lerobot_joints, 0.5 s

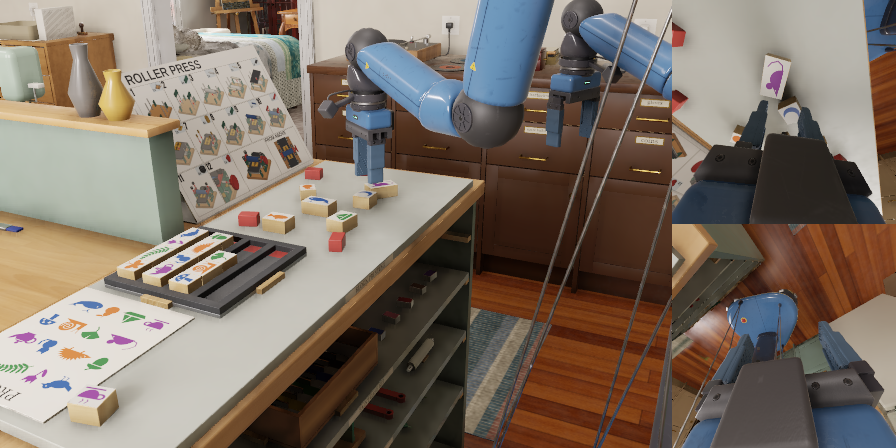R joints 0 -17 130 0 -113 0, 314 -216 106, 0 0 -100, 0 -100 0, 94. L joints -7 7 100 0 -107 -96, 471 171 73, 0 0 -100, -98 22 0, 45. Torso joints 793. Base. Camera -480 929 456, 76 -54 -37, -59 -81 -3
{"right_j1.pos": -0.1, "right_j2.pos": -17.3, "right_j3.pos": 130.2, "right_j4.pos": 0.0, "right_j5.pos": -112.9, "right_j6.pos": 0.1, "right_grip.pos": 100, "left_j1.pos": -6.6, "left_j2.pos": 6.6, "left_j3.pos": 100.0, "left_j4.pos": -0.2, "left_j5.pos": -106.6, "left_j6.pos": -96.0, "left_grip.pos": 48, "t1.pos": 792.9, "forward.pos": 0.0, "left.pos": 0.0, "turn_left.pos": 0.0}

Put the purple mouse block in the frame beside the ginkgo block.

{"right_j1.pos": 0.0, "right_j2.pos": -17.3, "right_j3.pos": 130.2, "right_j4.pos": 0.0, "right_j5.pos": -112.9, "right_j6.pos": 0.0, "right_grip.pos": 100, "left_j1.pos": -11.8, "left_j2.pos": 9.4, "left_j3.pos": 95.5, "left_j4.pos": -0.1, "left_j5.pos": -105.1, "left_j6.pos": -94.8, "left_grip.pos": 48, "t1.pos": 792.9, "forward.pos": -0.2, "left.pos": -0.1, "turn_left.pos": 0.0}
